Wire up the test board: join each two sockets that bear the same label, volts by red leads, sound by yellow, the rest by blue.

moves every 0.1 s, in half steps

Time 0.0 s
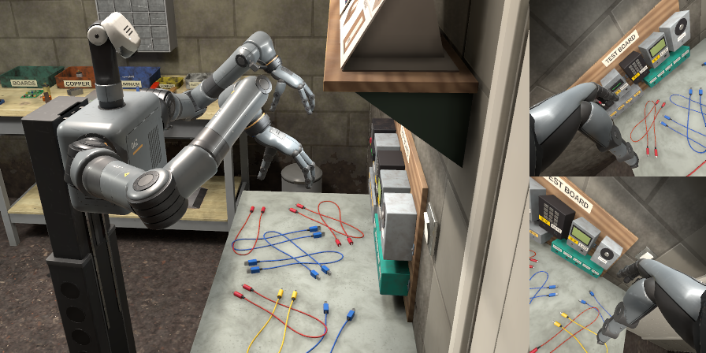C527 R511655545500600500598500482096t517487622i529606624m506607625r482607621e450627470 L519653661501600500402500519096t517513622i529394623m506393625r482393621e433662700

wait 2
B500500498
B500500495
B499500492
B499500490
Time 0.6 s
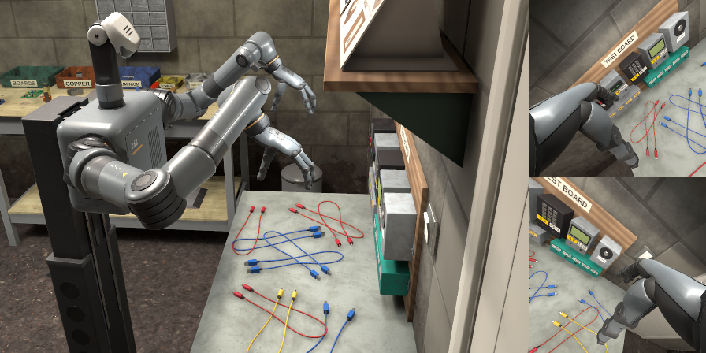C527 R511655544500600500598500481096t517487622i529606624m506607625r482607621e449627469 L520653660501600500402500520096t517513622i529394623m506393625r482393621e434662699

B499500488
B499500486
B498500485
B498500485
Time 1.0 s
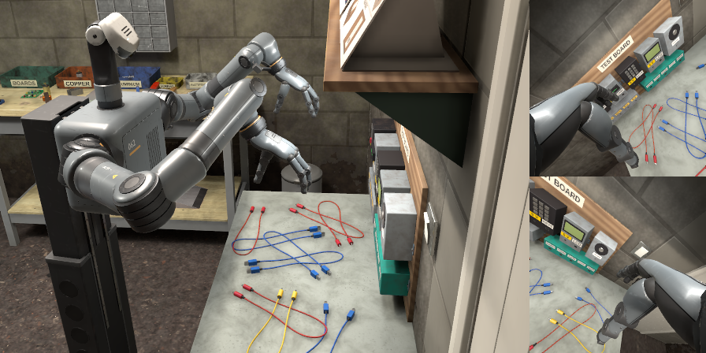C527 R508655539500600500597500477096t517487622i529606624m506607625r482607621e444627467 L522653655501600500403500524096t517513622i529394623m506393625r482393621e438662697

B498500484
B499500483
B499500483
B498500483
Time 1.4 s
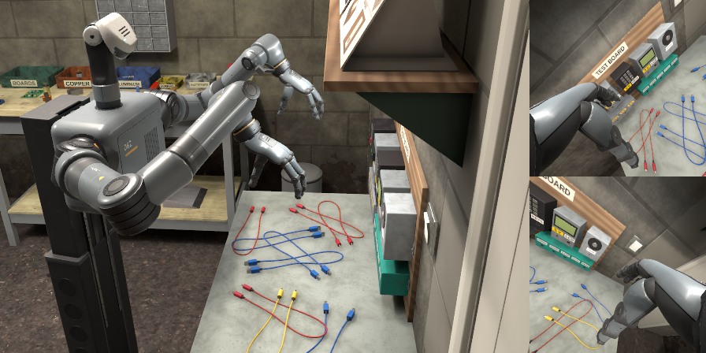C527 R505655534500600500596500472096t517487622i529606624m506607625r482607621e438627464 L525653648501600500404501529096t517513622i529394623m506393625r482393621e443662695

B498500484
B498500484
B499500485
B499500487
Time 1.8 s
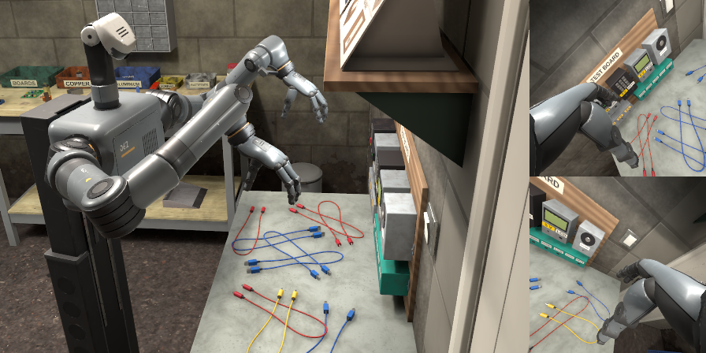C527 R502655528500600500594500467096t517487622i529606624m506607625r482607621e431627462 L527653642501600500406501534096t517513622i529394623m506393625r482393621e448662692

B499500489
B499500490
B499500492
B499500494
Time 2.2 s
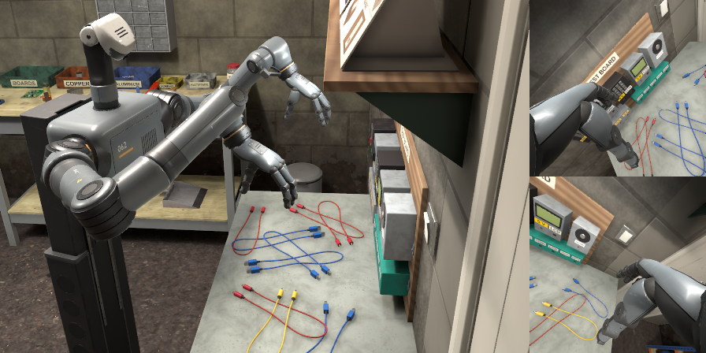C527 R500655525500600500593500464096t517487622i529606624m506607625r482607621e427627461 L529653637501600500407500537096t517513622i529394623m506393625r482393621e451662691

hold
hold
hold
hold
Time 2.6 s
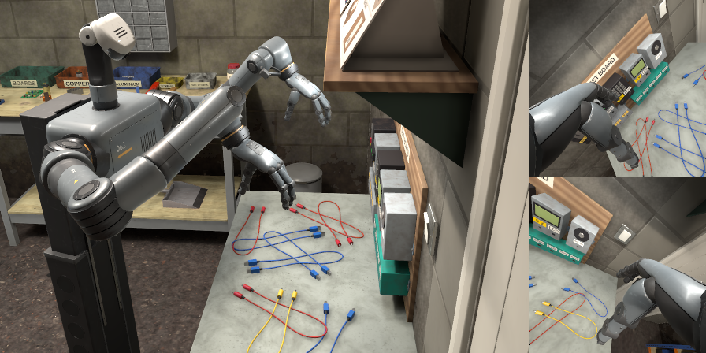C527 R500655524500600500593500464096t517487622i529606624m506607625r482607621e426627461 L529653637501600500407500537096t517513622i529394623m506393625r482393621e452662690

hold
hold
hold
hold
R500500500 L500500500
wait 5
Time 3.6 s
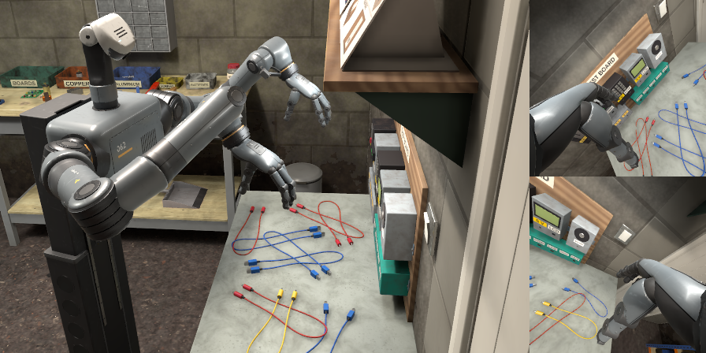C527 R500655524500600500593500464096t517487622i529606624m506607625r482607621e426627461 L529653637501600500407500537096t517513622i529394623m506393625r482393621e451662690

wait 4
B500500499
B499500495
B497500487
B494500477
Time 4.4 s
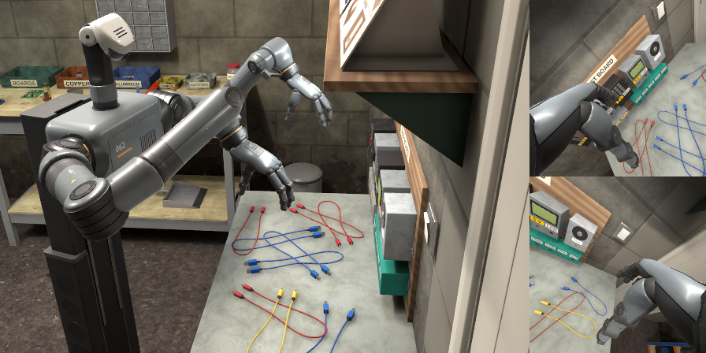C527 R498655522500600500592500462096t517487622i529606624m506607625r482607621e424627461 L530653634501600500408500539096t517513622i529394623m506393625r482393621e452662690

L498498498 B492500468
L496498496 B490500460
R496498498 B489500454
R498500498 B487501448
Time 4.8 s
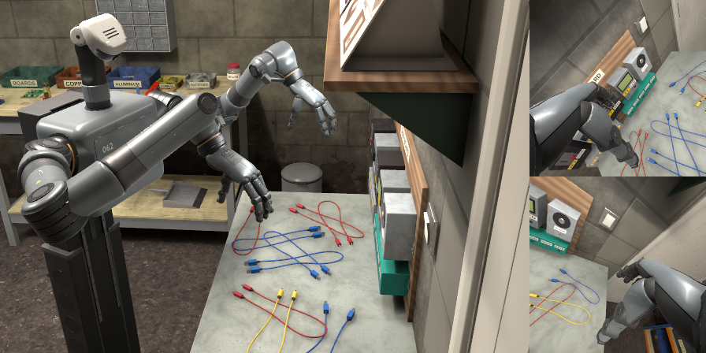C527 R485655511500600500587500451096t517487622i529606624m506607625r482607621e406627459 L531653617501600500414500550096t517513622i529394623m506393625r482393621e461662683

R498500498 B485501442
B484501436
L498498500 B483501431
L498498498 B481501426
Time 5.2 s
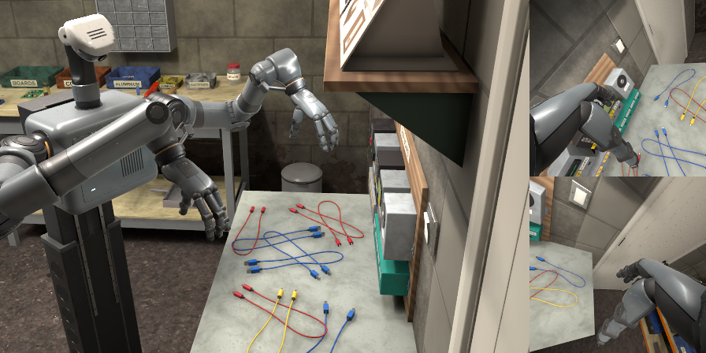C527 R463655496500600500576500434096t517487622i529606624m506607625r482607621e376627461 L529653592501600500425500566096t517513622i529394623m506393625r482393621e472662671

B480502422
B480502420
B480502418
B479502418
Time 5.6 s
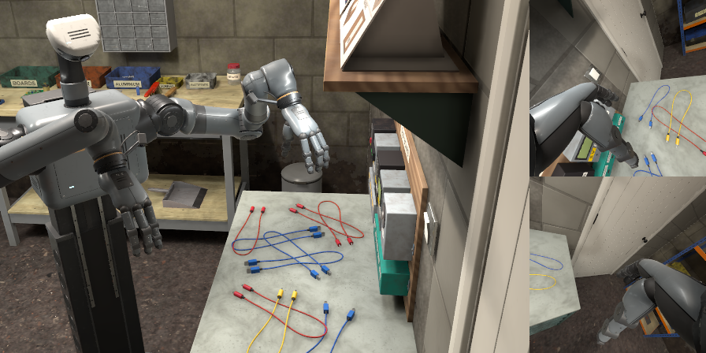C527 R431655484500600500557500418096t517487622i529606624m506607625r482607621e340627471 L519653561501600500444500583096t517513622i529394623m506393625r482393621e484662652

B479502418
B479502419
B480502421
B481502423
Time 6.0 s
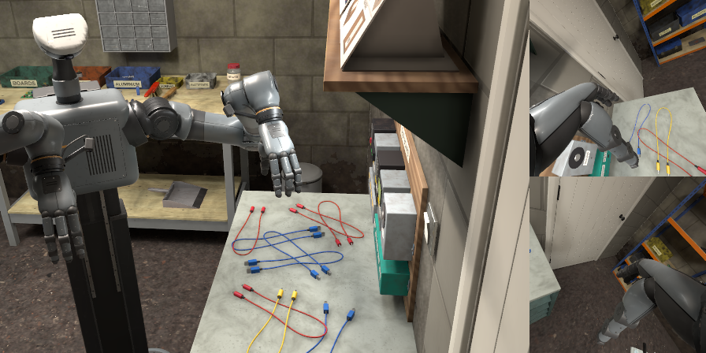C527 R398655481500600500535500406096t517487622i529606624m506607625r482607621e306627491 L501653534501600500466500594096t517513622i529394623m506393625r482393621e490662630

B482502427
B482502431
B483502436
B485501441
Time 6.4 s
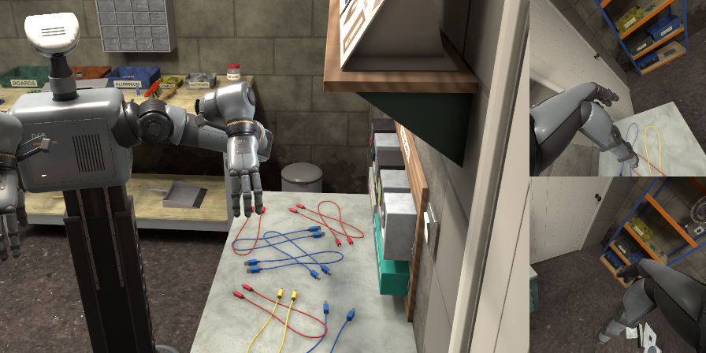C527 R373655484500600500517500401096t517487622i529606624m506607625r482607621e281627514 L485653516501600500484500599096t517513622i529394623m506393625r482393621e491662611

L502500502 B487501447
B488501453
B490501459
R502500500 L502500500 B492501467
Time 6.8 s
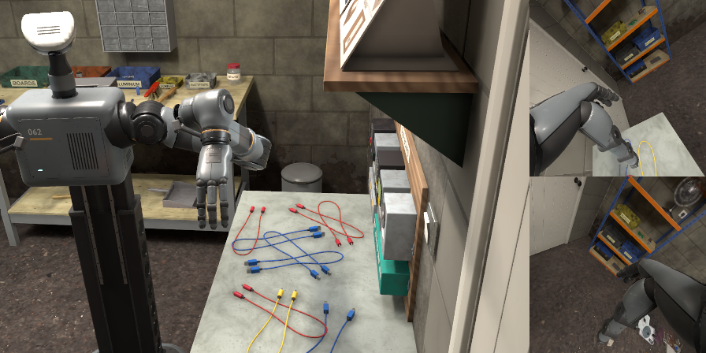C527 R352655490500600500501500400096t517487622i529606624m506607625r482607621e268627533 L468653505501600500500500600096t517513622i529394623m506393625r482393621e489662598

R502500500 B494501475
B496501483
R504500498 L504502502 B498501492
B495501502
